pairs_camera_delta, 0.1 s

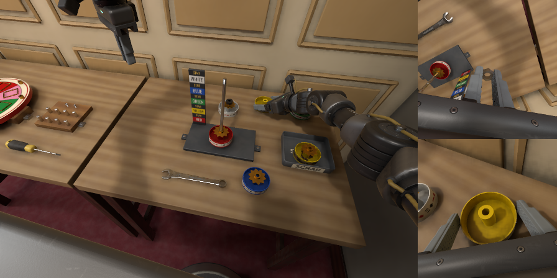R 242 -156 838, -45 -16 88, 84 -42 35, 91. L -207 -211 501, 0 64 77, -62 -60 50, 16. Base. Head 15 50. Camera 567, 0 -64 -77

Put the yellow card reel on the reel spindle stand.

R: position x=+0 y=+3 z=+5 rotation rx=+0.0 ry=+0.1 rz=+0.1 | L: position x=+0 y=+0 z=+0 grip=-16 | base forward=+0 left=+0 turn_left=+0.0
